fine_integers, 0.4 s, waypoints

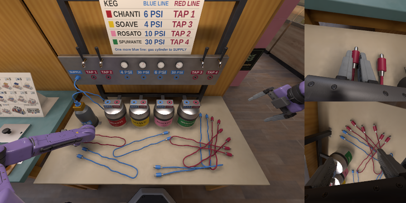R 456 -477 334, 31 14 -94, -85 -41 -34, 94. L 439 525 20, 8 79 -61, 99 -10 0, 17. Base. Head 1 48. Camera 129 1 738, 67 1 -74, 1 -100 0
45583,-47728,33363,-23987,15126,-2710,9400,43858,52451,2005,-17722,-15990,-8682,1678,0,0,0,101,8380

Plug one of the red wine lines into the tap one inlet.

45578,-47723,33365,-23986,15126,-2708,9400,42998,52519,4134,-18094,-16186,-8274,34,-2,0,2,99,8379
